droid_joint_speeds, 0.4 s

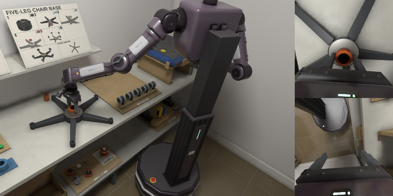R joints -41 2 -5 128 34 -87 45, 239 -244 176, 0 0 -100, 96 26 0, 110. L joints -4 43 38 38 -60 -47 -57, 246 670 78, 0 0 -100, 90 44 0, 54. Torso joints 900. Base. Camera -845 812 961, 70 -42 -58, -43 -89 13

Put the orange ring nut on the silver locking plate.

[0.00, -0.01, 0.00, 0.00, 0.00, 0.01, 0.00, 0.00, 0.02, 0.24, -0.59, -0.12, -0.08, 0.51, -1.68, 0.60, 0.002, 0.000, 0.000, 0.000]
